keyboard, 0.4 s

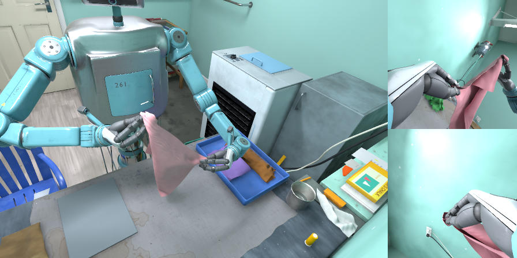R -98 356 455, 79 -57 24, 28 -2 -96, 0, tips 14 43 124, 21 50 125, 3 46 125. L 86 577 517, -97 -1 -25, -24 29 92, 0, tips 17 -41 125, 23 -50 126, 4 -44 124. Base. Camera 814, 6 64 77, 100 -9 0

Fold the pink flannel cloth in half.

R> a2 f2 k1 j2 L> r1 l1
